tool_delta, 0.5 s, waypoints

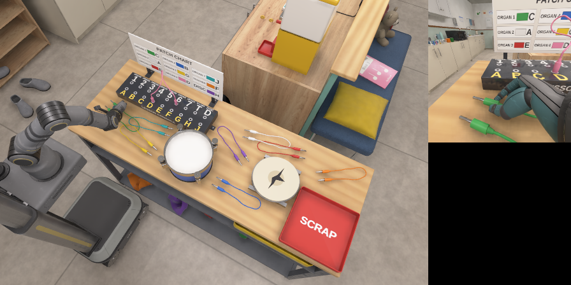R -495 1234 832, -51 71 49, 70 0 72, 3, tips 13 28 104, 13 50 105, 5 38 53. Base. Camera 1259, 0 89 45, 100 0 0

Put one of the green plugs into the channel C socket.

R553497415503507497497t501512496i502489496m500500500 B500500500
